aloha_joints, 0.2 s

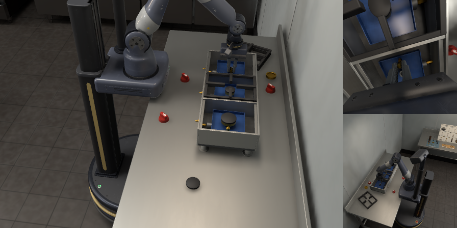R joints -5 34 98 0 47 -85, 466 40 119, 0 0 -100, -100 -1 0, 13. Torso joints 580. Base. Camera 410 -1354 1095, -11 73 -67, 99 15 0
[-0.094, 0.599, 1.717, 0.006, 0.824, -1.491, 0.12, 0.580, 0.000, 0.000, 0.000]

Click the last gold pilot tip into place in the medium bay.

[-0.097, 0.627, 1.726, 0.006, 0.788, -1.489, 0.00, 0.580, 0.000, 0.000, 0.000]
